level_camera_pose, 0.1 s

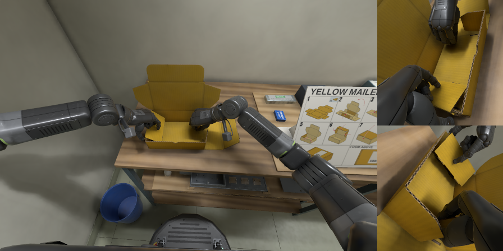R 43 563 427, -4 96 27, -99 -7 8, 0, tips 16 41 124, 19 54 126, 5 51 124, -13 50 120, -27 52 109. L -157 516 370, 0 100 0, -73 0 -68, 40, tips 15 -11 125, 15 -87 126, 6 -44 74, -10 -40 66, -22 -39 59. Base. Head 2 50. Camera 1402, 0 78 62, 100 0 0
R511641357496596527401493508000t500500500i500500500m500500500r500500500l500500500 L461629343500600500427500432040t500500500i500500500m500500500r500500500l500500500 B500500500 E500500

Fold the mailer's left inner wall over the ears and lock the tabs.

R511646356498597526400495508000t502521491i501485494m500497499r501500500 L460630342499600500430500428045t500504500i500496499
